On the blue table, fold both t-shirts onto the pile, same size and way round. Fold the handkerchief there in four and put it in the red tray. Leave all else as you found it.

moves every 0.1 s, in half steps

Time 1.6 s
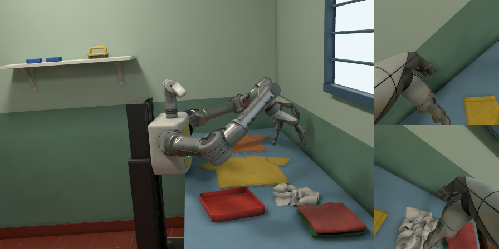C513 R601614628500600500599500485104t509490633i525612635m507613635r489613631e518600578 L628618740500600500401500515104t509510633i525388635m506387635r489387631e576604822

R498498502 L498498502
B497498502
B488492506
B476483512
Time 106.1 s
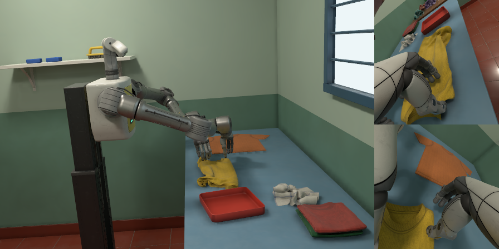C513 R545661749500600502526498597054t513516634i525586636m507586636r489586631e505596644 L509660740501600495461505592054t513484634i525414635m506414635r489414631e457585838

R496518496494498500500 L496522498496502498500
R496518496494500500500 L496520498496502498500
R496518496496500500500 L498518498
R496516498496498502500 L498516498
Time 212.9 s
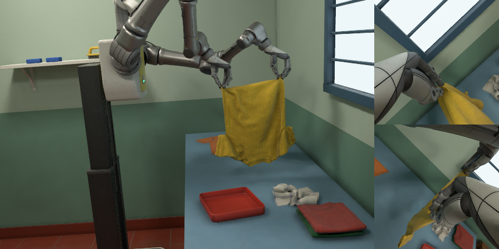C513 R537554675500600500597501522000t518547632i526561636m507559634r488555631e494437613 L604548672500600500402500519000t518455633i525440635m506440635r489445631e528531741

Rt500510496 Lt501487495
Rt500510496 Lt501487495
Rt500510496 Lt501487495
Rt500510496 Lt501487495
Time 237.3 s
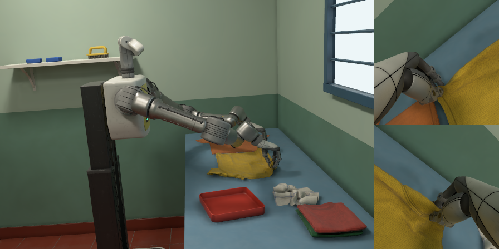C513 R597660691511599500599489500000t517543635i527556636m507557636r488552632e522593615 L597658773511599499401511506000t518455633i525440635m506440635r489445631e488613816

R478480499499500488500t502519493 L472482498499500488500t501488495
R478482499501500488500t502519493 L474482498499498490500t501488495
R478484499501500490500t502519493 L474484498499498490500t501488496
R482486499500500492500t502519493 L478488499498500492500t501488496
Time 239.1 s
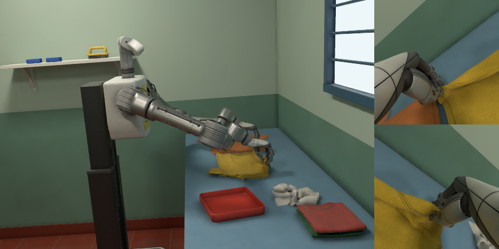C513 R589656691526596500596474500000t517543635i527556636m507557636r488552632e518596609 L588655773526597499404526504000t518455633i525440636m506440635r489445631e474620821

R472504498501500484500t502519493e486524493 L466508500499496482500t501488495
R470506498501500484500t502519493e486524495 L466512500499498484500t501488495
R470508498499500486500t502519493 L468516500499498486500t501488495
R472512496499500490500t502519493 L470518498501496490500t501488495
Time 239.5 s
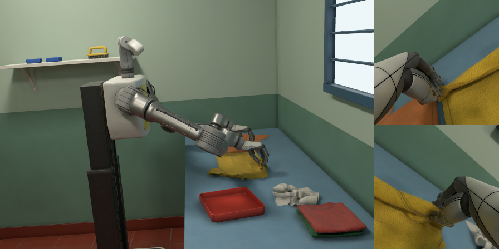C513 R584657691537593500593463500000t517543635i527556636m507557636r488552632e515600607 L582657774537593499407537502000t518455632i525440636m506440635r489445631e463627820

R474514498500500492500t502519493 L472522498500496492500t501488495
R478516499t502519493 L476520499500498494500t501488495
R480518499500500496500t502519493 L480520499500500496500t501488496
R484516499500500496500t502519493 L484516501500500496500t501488496
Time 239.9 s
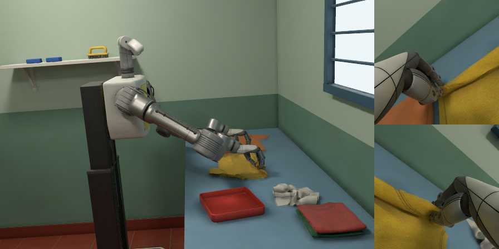C513 R580661690541591500591459500000t517543635i527556636m507557636r488552632e513605607 L577662773541591500409541500000t518455632i525440635m506440635r489445631e456632817

R488512499t502519493 L488512499t501488496
R492506498500500498500t502519493 L492506498t501488495
R496500498t502519493 Lt501488495
Rt502519493 Lt501488495
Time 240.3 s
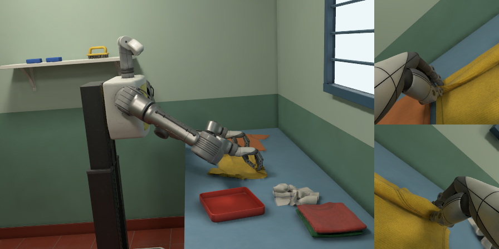C513 R578663690543590500590457500000t517543635i527556636m507557636r488552632e512607607 L576664774542591500409542500000t518455633i525440636m506440635r489445631e454634816

Rt502519493 Lt501488495
Rt502519493 Lt501488495
Rt502519493 Lt501488495
Rt502519493 Lt501488495
Rt502519493 L500498500t501488495
Rt502519493 Lt501488495
Rt502519493 Lt501488496
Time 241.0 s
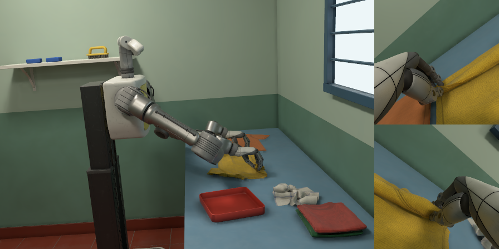C513 R578663690543590500590457500000t517543635i527556636m507557636r488552632e512607607 L576664774542591500409542500000t518455633i525440636m506440635r489445631e454634816

Rt502519493 Lt501488496
Rt502519493 Lt501488496
R496498498t502518494i495488496 Lt501488495
R492498498t500506497i497498499m500503499r500509501 Lt501488495
R488496499t498489499i500513500m500514499r500523502 Lt501488495
R486496499t497480499i500522499m500524500r500523500e504496500 Lt501488495
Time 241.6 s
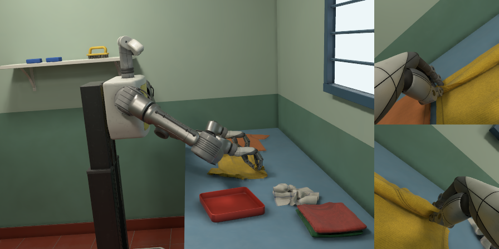C513 R577662690543590500590457500002t517541634i525558637m507560635r488561633e511607606 L576664774542591500409542500000t518455633i525440636m506440635r489445631e454634816

R486496499t497478499i500524498m500520500 Lt501488495
R486496499t498486500i499515498r500509498 Lt501488495
R486496499t499495500i499505500m500503500r500506499 Lt501488495
R486496499 Lt501488495
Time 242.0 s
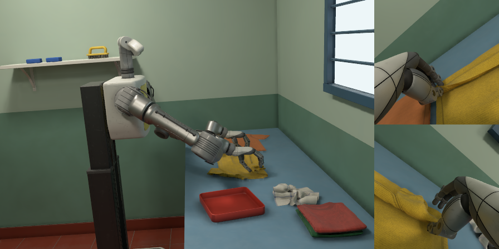C513 R574662690543590500590457500043t514521634i525580635m507580635r488579631e512607606 L576664774542591500409542500000t518455632i525440636m506440635r489445631e454634816

R486498499t500501500 Lt501488495
R486498499 Lt501488495
R486496499 Lt501488496
R486496497 Lt501488496
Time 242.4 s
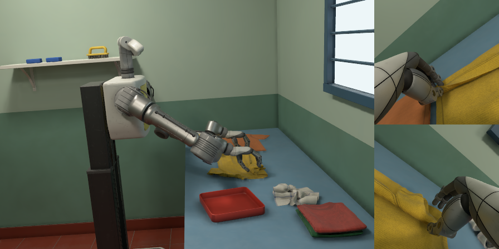C513 R572662690543590500590457500042t514522634i525580636m507580636r488581631e511607605 L576664774542591500409542500000t518455632i525440635m506440635r489445631e454634816

R486496497 Lt501488496
R486498499 Lt501488495
Lt501488495
R506500498 Lt501488495
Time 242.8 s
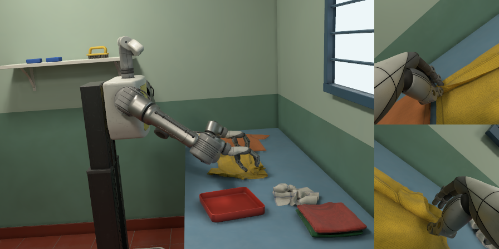C513 R570661690543590500590457500042t514522634i525580636m507580636r488581631e510608605 L576664774542591500409542500000t518455633i525440636m506440635r489445631e454634816

R512500497 Lt501488495
R492496500500500504500e504492500 Lt501488495
R466488500500500508500e502492494 Lt501488495
R454480501501500512500e500492492 Lt501488495
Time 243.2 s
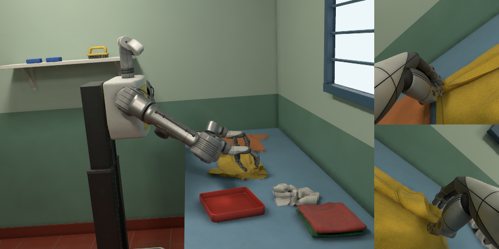C513 R568661690540592500592460500042t514522634i525580636m507580636r488581631e511607604 L576664774542591500409542500000t518455632i525440636m506440635r489445631e454634816

R454478501501500516500e502492492 Lt501488495
R456476501499500518500e504488494 Lt501488495
R460474504499500518500e506488498 Lt501488496
R461472508501500518500e508488502 Lt501488496
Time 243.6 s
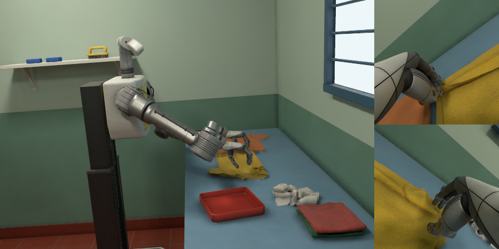C513 R559656691529596500596471500042t514522634i525580636m507580636r488581631e511605603 L576664774542591500409542500000t518455632i525440635m506440635r489445631e454634816

R461472512501500518500e512486507 Lt501488496
R463470514499500518500 Lt501488495
R463470516499500518500 Lt501488495
R461474516501500518500 Lt501488495
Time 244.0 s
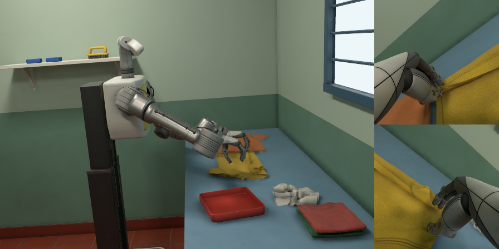C513 R550651694516599500599484500042t514522634i525580636m507580636r488581631e513603605 L576664774542591500409542500000t518455633i525440636m506440635r489445631e454634816

R459476516501500516500 Lt501488495
R459480516499500514500 Lt501488495
R459484516499500512500 Lt501488495
R461488514499500510500e507500518 Lt501488495
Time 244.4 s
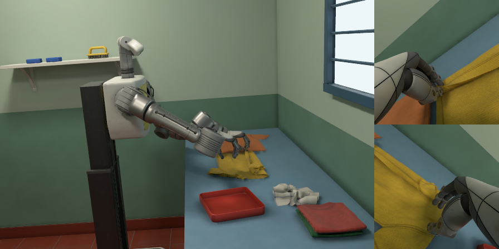C513 R541647697505600500600495500042t514522634i525580636m507580636r488581631e515603608 L576664774542591500409542500000t518455632i525440636m506440635r489445631e454634816

R467492512500500508500e507498514 Lt501488495
R475494509500500506500 Lt501488495
R482496505500500506500 Lt501488495
Lt501488496
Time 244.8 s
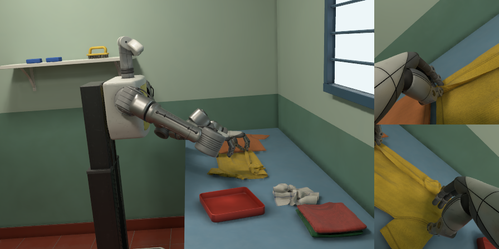C513 R536646699500600500600500500042t514522634i525580636m507580636r488581631e515603611 L576664774542591500409542500000t518455632i525440635m506440635r489445631e454634816

Lt501488496
R498498498 Lt501488496
Lt501488495
Ri500499500m500499500r500499500 Lt501489496i498510497r500499500
Rt500504499i500497499m500498499 L494496500t499499499i499501499m501497500r500492501
R496498498t500501500i500499500m500499500 L488496499t497514501i500489500m501487501r500484501
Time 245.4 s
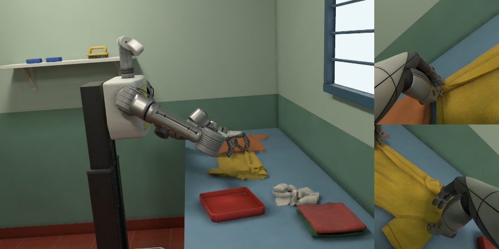C513 R536645700500600500600500500041t514522634i525579635m507579635r488580631e515603611 L576664774542591500409542500000t518455633i525440636m506439635r489443631e454634817

L486494499t496521502i500482500m500483501r500481500e496498506
L488494499t496521501i500482500m500485500r500487499e496498504
R496500498 L488496497m500492500r500490499e496498502
L488496497t499504500i500497500r500494500e496500502
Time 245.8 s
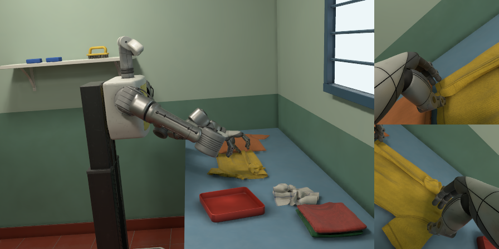C513 R535646699500600500600500500040t514523634i525579636m507579635r488580631e515603611 L573663774542591500409542500038t514476634i525422635m506422635r488425631e452634818

L488496497t500501500e496500504
R496498500 L488496499e496500502
L486496499e494500502
L486496499e494500502
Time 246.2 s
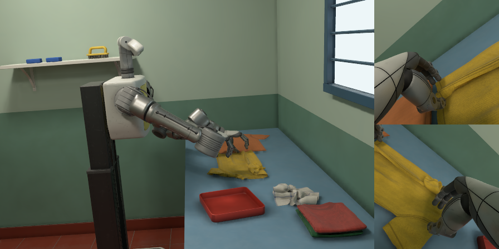C513 R535646700500600500600500500040t514523634i525579636m507579635r488580631e515604611 L571663774542591500409542500039t514477634i525422636m507421635r488421631e450634818

R496500498 L488496497e496500502
L488496497e496498502
R496500498 L488496499e496500502
L492496500e498500502
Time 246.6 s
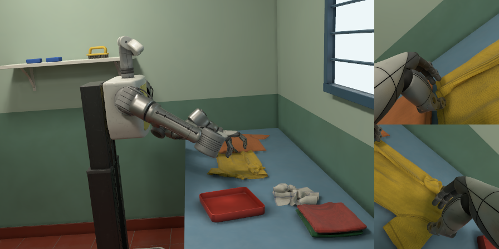C513 R534646700500600500600500500040t514523634i525579636m507579635r488580631e515604611 L569662774542591500409542500039t514477634i525422636m507421635r488421631e448634819

R500498498 L504500498e508500496
Rt500499500i500501500m500501500r500501500 L508500498t500499500m500501500r500501500e514498497
R494500498 L490494497500498504500i500501500e506492506
R484502499 L470484498500498508500
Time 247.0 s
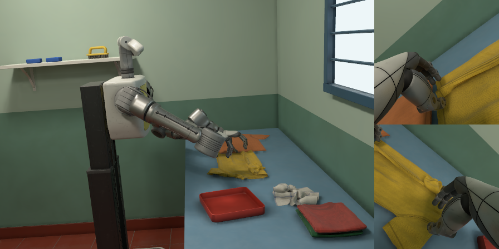C513 R534646699500600500600500500041t514522634i525579636m507580636r488580631e515604611 L569662774541591500409541500039t514477634i525422636m507422635r488421631e449633819

R474504498 L460476498501500514500
R468506498 L460474498501500518500i500501500r500501500
R470508498 L462474496501500520500t500496499i500503499m500501499
R474508498 L462474496501500520500t500499500i500501500m500501500
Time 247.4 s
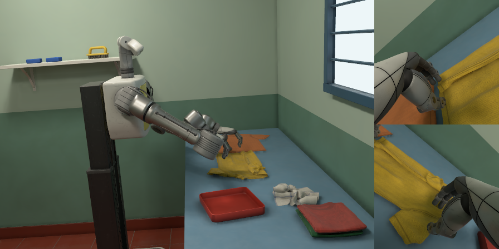C513 R529647699500600500600500500042t514522634i525580636m507580636r488581631e514607612 L560658773530595500405530499037t514476634i525423635m507422635r488422631e449627825

R476508499 L458476496501500518500t500497500i500502500m500501500
R478508499 L456478495501500518500t500494499i499504499m500502500
R480508499500500498500 L456480497501500518500t500501500i500499500m500501500
R482510499 L458482498501500518500m500499500
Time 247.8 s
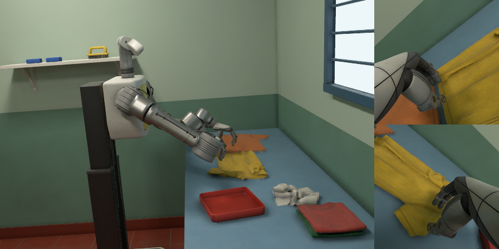C513 R525649699500600500600500500042t514522634i525580636m507580636r488581631e512609612 L551654773518598500402518499029t515471633i524427635m507424635r489423631e450622830

R482510499 L458486496499500516500t499504501m500499500
R482510499e498504500 L458490496499500516500e503478518
R482510499 L456496497501500514500
R484510499 L458502498501500512500
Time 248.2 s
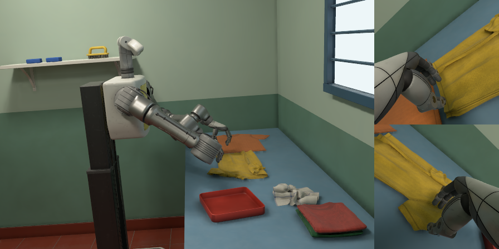C513 R521652700501600500600499500042t514522634i525580636m507580636r488581631e511611613 L542652772507600500400507499036t514475634i525423635m507423635r489423631e450618833

R484510499 L460506498499500510500
R486510497 L466508498500502508500
R490508497 L474508498
R494506498 L482506497500500504500
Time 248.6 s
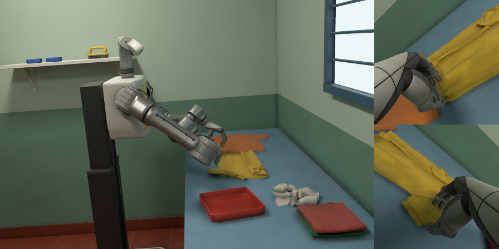C513 R519654699501600500600499500042t514522634i525580636m507580636r488581631e510613613 L535654772501600500400501500036t514475634i525423635m507423635r489423631e446617835

hold
hold
hold
hold
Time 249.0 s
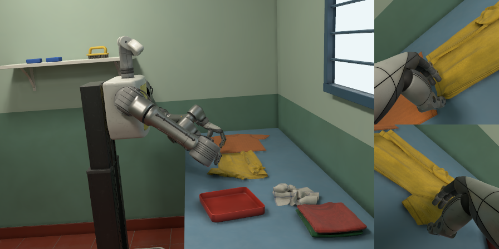C513 R519655699500600500600500500042t514522634i525580636m507580636r488581631e510613613 L534655772500600499400500499036t514475634i525423635m507423635r489423631e446617835

R496502500 L498502500
R496508500 L498508500
R496514502 L498514498
R496520502 L496518498
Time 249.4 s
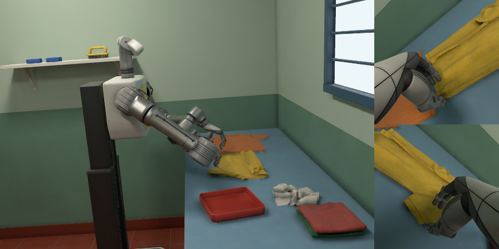C513 R518657700501600500600499500042t514522634i525580636m507580636r488581631e509614613 L534657772500600499400500500036t514475634i525423635m507423635r489423631e445618834

R496524502 L496524498
R494528502502500500500 L498528498502500498500
R494530502e494508500 L498530498
R494530502e496506502 L496528500
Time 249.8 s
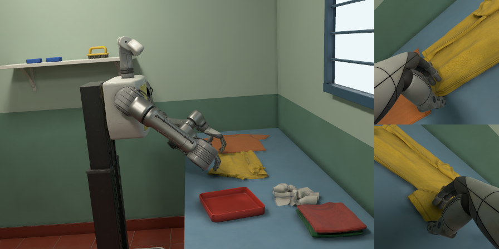C513 R517663701500600500600500500042t514522634i525580636m507580636r488581631e507617613 L533663772500600500400500500036t514475634i525423635m507423635r489423631e443621833

R496524502500500500500 L496526500
R496522502 L498522500
R496516502 L498516498
R496510500 L498510498
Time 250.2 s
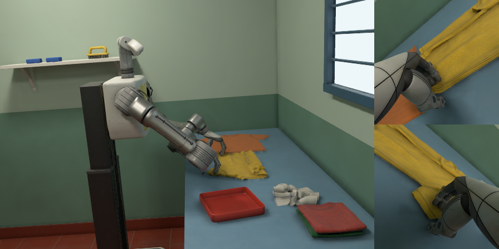C513 R517668701500600500600500500042t514522634i525580636m507580635r488581631e506619614 L533668772501600500400501500036t514475634i525423635m507423635r489423631e441623831

R498506498
Rt500501500i500498500m500498500r500498500 Lt500498500i500502500m500501500r500502500
R500502498t500502500m500499500r500495500 Lt500497500i500501500m500500501r500504500
R502502498t500507499i500495499m500498500r500493500 L502502500t501492499i500504500m500501500r500505500
